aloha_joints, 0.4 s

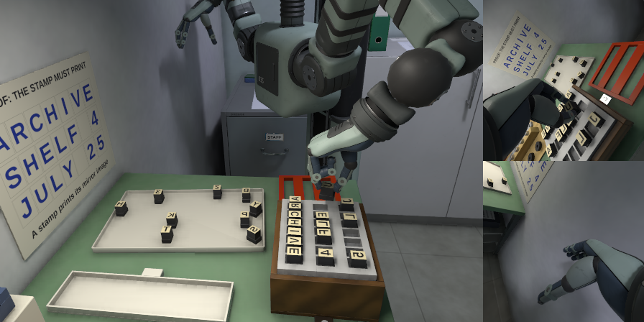R joints 170 41 89 142 80 -41 14, 282 -139 251, 0 0 -100, 100 0 0, 81, tips 13 -10 103, 18 89 104, 3 90 105, -11 90 102. L joints 168 31 -82 100 -70 -50 -70, 262 512 127, 1 0 -100, -75 66 -1, 6, tips 13 -26 104, 13 -52 105, 6 -37 53, -9 -36 47. Torso joints 606. Base. Camera 547 906 425, -30 -83 -47, -93 37 -5
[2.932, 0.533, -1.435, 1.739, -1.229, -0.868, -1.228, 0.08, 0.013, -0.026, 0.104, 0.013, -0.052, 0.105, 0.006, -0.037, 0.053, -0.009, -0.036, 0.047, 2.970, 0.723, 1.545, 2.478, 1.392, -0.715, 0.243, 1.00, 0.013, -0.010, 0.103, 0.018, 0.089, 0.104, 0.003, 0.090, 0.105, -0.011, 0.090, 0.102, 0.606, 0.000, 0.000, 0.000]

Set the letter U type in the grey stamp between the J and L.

[2.963, 0.558, -1.545, 1.752, -1.190, -0.777, -1.178, 0.00, 0.014, -0.036, 0.101, 0.015, -0.045, 0.102, 0.006, -0.037, 0.053, -0.009, -0.035, 0.048, 2.968, 0.722, 1.545, 2.479, 1.390, -0.712, 0.245, 1.00, 0.013, -0.010, 0.103, 0.018, 0.089, 0.104, 0.003, 0.090, 0.105, -0.011, 0.090, 0.102, 0.607, 0.000, 0.000, 0.000]
